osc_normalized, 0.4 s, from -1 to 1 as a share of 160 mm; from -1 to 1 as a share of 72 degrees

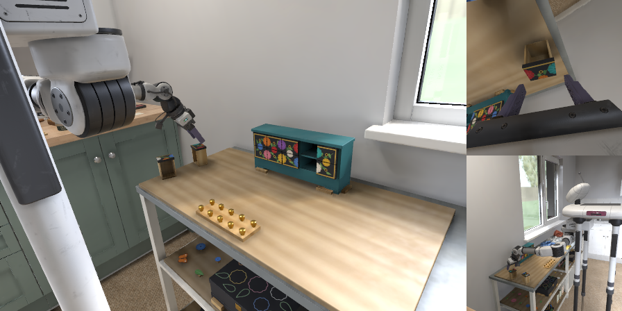R 675 343 127, 48 -14 -87, 28 96 1, 76. Base. Camera 99 -490 427, 63 69 -36, 71 -70 -8

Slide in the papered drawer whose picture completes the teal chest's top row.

[-0.007, -0.010, -0.188, -0.001, 0.000, 0.008, -0.38, 0.000, 0.000, 0.000]
